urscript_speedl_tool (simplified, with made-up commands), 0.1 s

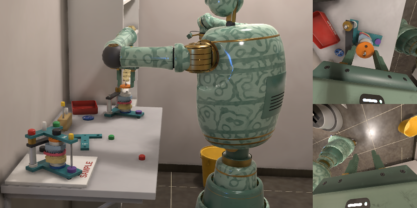R 260 445 2358, 0 100 -1, 16 1 99, 40. L -123 489 2014, 0 100 0, 94 0 -34, 51. Base. Camera 1486, 1 28 96, 100 -3 0

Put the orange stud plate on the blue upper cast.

right: speedl(in_tool([0.000, 0.000, 0.000, 0.00, 0.00, 0.00]), a=5)
right: rq_move(162)
left: speedl(in_tool([0.001, -0.003, 0.078, 0.00, 0.00, 0.26]), a=5)
left: rq_move(160)
set_base([0.000, 0.000, 0.00])
